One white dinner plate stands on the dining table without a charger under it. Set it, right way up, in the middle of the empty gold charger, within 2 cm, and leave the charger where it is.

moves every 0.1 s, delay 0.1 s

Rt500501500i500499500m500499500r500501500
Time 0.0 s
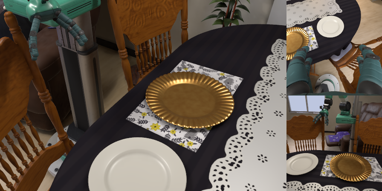C540 R439598424540574446420499440126t518426647i518574647m482574647r482426647e408480479

R502500499499499501500t500512500i500488500m500488500r500512500
R505500497497496502500
R509502493494493504500t500511499i500489499m500489499r500511499
R513504490492490506500t500507499i500490499m500490499r500510499
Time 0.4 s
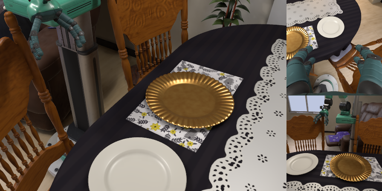C540 R440598423540573445422496437109t518437647i518563647m482563647r482437647e408480479

R516506489491488508500t500506500i500489500m500489500r500511500
R516507489491488508500t500505500i500488500m500488500r500512500
R516509489491488508500t500506500i500488500m500488500r500512500
R516511489491488509500t500507500i500488500m500488500r500512500
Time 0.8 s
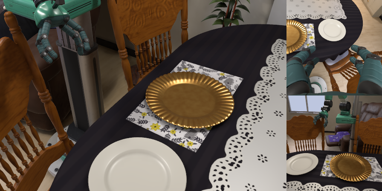C540 R447601418542570443436478427087t518445647i518549647m482549647r482452647e414484473

R518513488491488509500t500508500i500488500m500488500r500512500
R518515489492489510500t500509500i500488500m500488500r500512500
R517517489492489510500t500509500i500488500m500488500r500512500
R516519489492489510500t500509500i500488500m500488500r500512500
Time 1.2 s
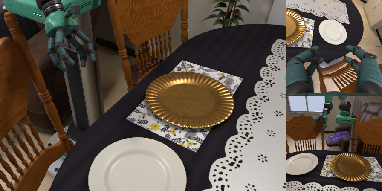C540 R454606414542569441450464422066t518454646i518536647m482536647r482464647e419489468

R516521489491489510500t500511500i500489500m500489500r500511500
R517521488491489510500t500512500i500495500m500495500r500505500
R517523489492489510500t500512500i500495500m500495500r500505500
R516523489492489510500i500499500m500499500r500501500
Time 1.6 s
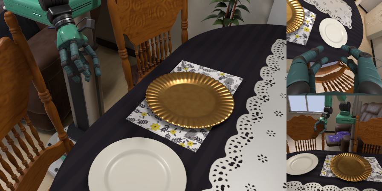C540 R461616409542568439471447421040t518469647i518526647m482526647r482474647e428499460

R516526489491490510500t500507498i500485496m500485496r500515496
R516526489491490511500t500504500i500499500m500499500r500501500
R515528489491490511500t500510498i500486496m500486496r500514496
R515529489491490511500t500520494i500477490m500477490r500523490
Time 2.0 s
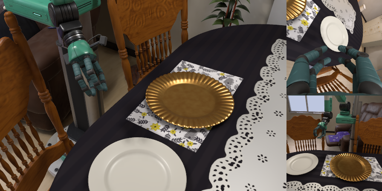C540 R467625405541566437488436424027t518476646i518518645m482518645r482482645e434507456

R515530489491491511500t500499501i500505501m500505501r500495501
R515530489491491511500
R514531489491491511500t500488504
R512531489491492511500
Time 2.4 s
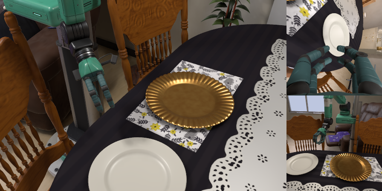C540 R474638400539564434510425434027t518477646i518520646m482520646r482480646e443523450

R512530490491492510500m500503501r500497501
R510525492492493509500
R507520494494495507500
R505515495496497505500
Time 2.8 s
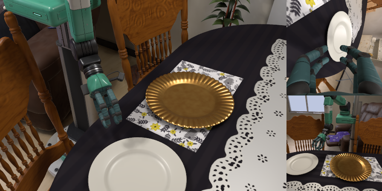C540 R478649397538561430526421445030t518476647i518523646m482523647r482477647e448535448

R503509497497498503500
R501504499
hold
hold
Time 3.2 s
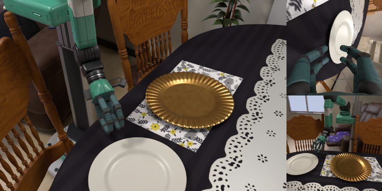C540 R478651396538560429529420448031t518476647i518523646m482524647r482477647e449538448

R501506498
R502511495
R502514493
R503513491
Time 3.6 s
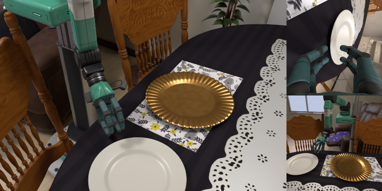C540 R479654395538560429529420447031t518476647i518523646m482524647r482477647e450541447

R504511490
R505510490
R506507488499500499500
R507506486
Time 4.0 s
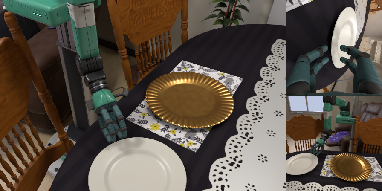C540 R481658391538560429529420448031t518476647i518523646m482524647r482477647e450546446

R507504484
R508502484
R508501484
R508501485
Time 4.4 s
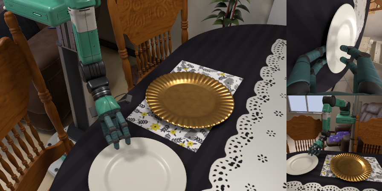C540 R484659384538559429528419448031t518476647i518523646m482524647r482477647e449549445

R505500489
Rr500499500
hold
hold
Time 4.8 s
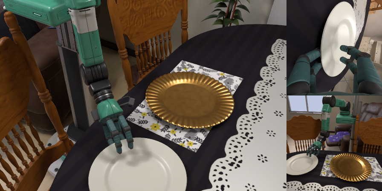C540 R486659382538560429528420448031t518476647i518523646m482524647r482476647e449550444

R500500500497500498500i500497501m500496500
R499498500494500497500i500496500m500495500
R499497501493500497500m500495500
R499497501493500497500i500495500m500495500
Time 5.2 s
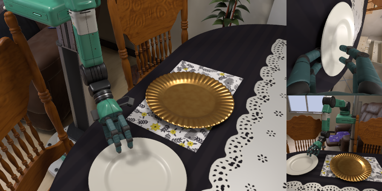C540 R485659382539555427526417451029t518476647i518521647m482520647r482476647e449551444

R500497502494500497500i500495500m500495500
R500496501494499496500m500495500
R500495501493499496500i500495500m500495500
R499494501493500497500i500495500m500495500
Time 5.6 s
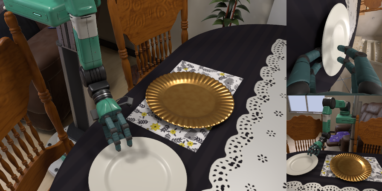C540 R485657382542547423522412458025t518475647i518516647m482515647r482475647e450553444

R500494501493500497500i500495500m500495500
R500494501494500497500i500495500m500495500
R499494500494500496500i500495500m500494500
R500494500493500496500i500495500m500494500
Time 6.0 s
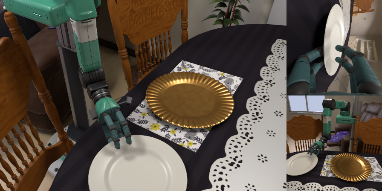C540 R485655382544538419518408466019t518475647i518510647m482509647r482474647e450556444

R500494500493500497500i500495500
R500494500494500497500t500508498i500491496m500491496r500511497
R500494500494500497500t500520493i500476486m500476485r500528489
R500495500494500497500t500531485i500465473m500465472r500542477
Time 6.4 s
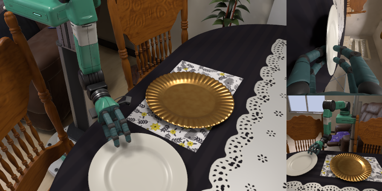C540 R485652382545529416514404475009t518478646i518503645m482501645r482478646e450559444

R501495500494500497500t500527485i500469474m500469473r500538477
R500494500494500497500t500525487i500471476r500537479
R500493500494500497500t500524488m500470475r500536480
R500491499493500497500t500523488i500470475
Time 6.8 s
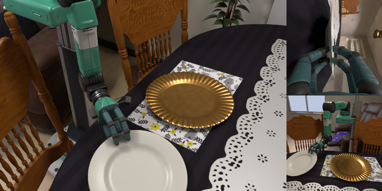C540 R485650382546521414510402482000t518484644i518498642m482497642r482483644e451562444

R501487498492500496500m500469474
R501483497492500495500
R502477497491500495500
R502472497491500496500t500522489i500468473m500466471r500536480
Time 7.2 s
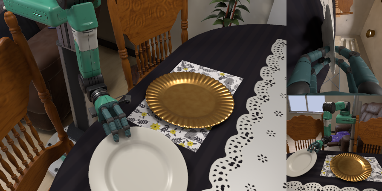C540 R486645381547511413505401490000t518485644i518500643m482499644r482483644e451563444

R504469499493500497500i500467471m500465468
R506467502495498497500
R512465513497495498500
R517465523498492499500
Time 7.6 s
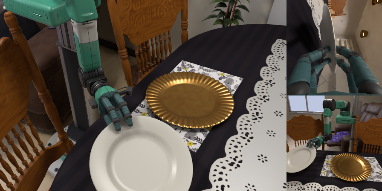C540 R488632382550504413502400496000t518485643i518500644m482500645r482483644e451554445

R522472531498490499500
R524483535498489499500t500521490i500466470m500464467r500535481
R526492540498486499500
R529495546498484499500
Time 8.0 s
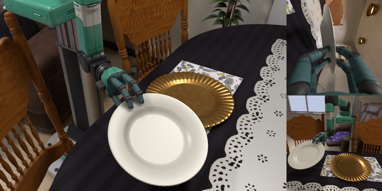C540 R496624394560504420503400497000t518485643i518500644m482500645r482483644e454546449

R531497550498483499500
R531498551498483499500
R529499550499482498500m500464465
R526500551499482498500
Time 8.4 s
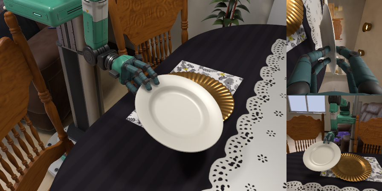C540 R509623415577505436504400498000t518485643i518500644m482500644r482483644e460545454

R523501551499483498500
R521502552498483499500
R517504549498484499500t500520491i500466469r500535482
R512505542499486498500
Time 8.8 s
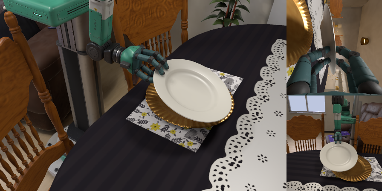C540 R518624436590505456504400499000t518485643i518500644m482500644r482483644e465545459

R509507534499488498500
R507509527499490498500
R505512522499492498500i500465468m500463464
R503514517499495498500
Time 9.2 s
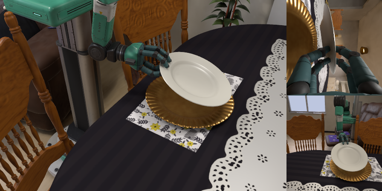C540 R521628451596504472504400499000t518484644i518500644m482499644r482483644e469551462

R501509509499497498500
R500503503
hold
hold
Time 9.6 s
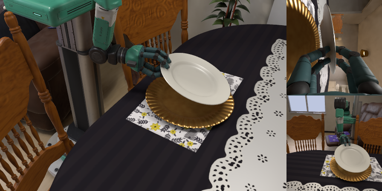C540 R522631454597504475504400500000t518484644i518500644m482499644r482483644e470554463

R500499500
R500503500500500497500t500520492m500463463r500535483
R500510499
R500515498
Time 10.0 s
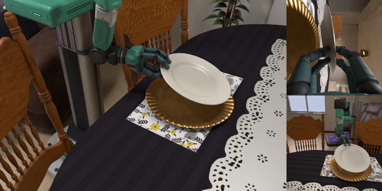C540 R522633454597503475503400499000t518484644i518500644m482499644r482482644e470556462

R500517498
R500515499t500520491i500465467m500463462
R499515500
R499514499
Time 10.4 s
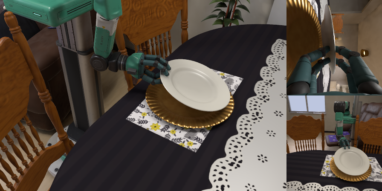C540 R522640453597503475503400499000t518484644i518500643m482499644r482482644e470563462

R499513499
R499511499500500500500
R499510500501500502500
R499509500502500505500
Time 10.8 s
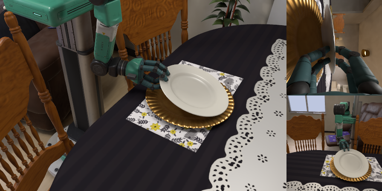C540 R522644452597505475505400499000t518484644i518500643m482499644r482482644e470566461

R499508501502500508500i500465466m500463462r500534484
R499506501503500510500
R499505501503500512500
R499505501504500513500
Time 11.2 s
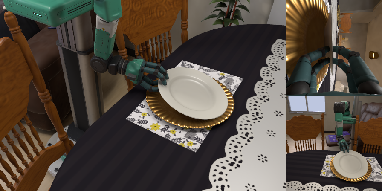C540 R521648453595519475518402495000t518484644i518498642m482497642r482483644e470563461

R500504500504500514500i500467469m500466465
R499502500504501511500
R499500500502501506500i500469470m500467467r500534483
R499500500
